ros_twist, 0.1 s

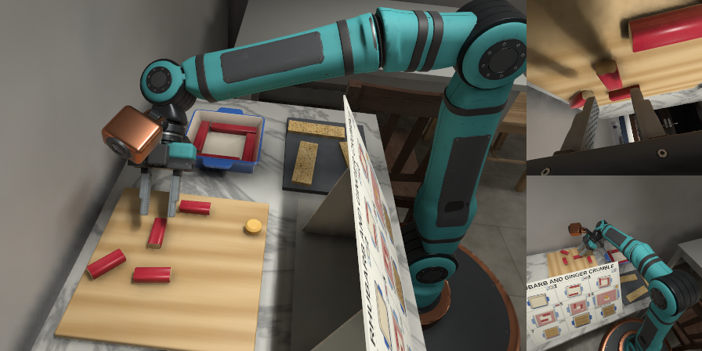R 680 248 64, -8 74 -67, -99 -11 0, 38. Base. Camera 466 681 606, 5 -72 -69, -99 -15 7

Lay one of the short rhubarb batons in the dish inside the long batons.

twist: {linear: {x: -0.001, y: 0.020, z: -0.025}, angular: {x: 0.00, y: 0.00, z: 0.00}}
gripper: {position: 0.038}
cmd_vel: {linear: {x: 0.000, y: 0.000}, angular: {z: 0.00}}
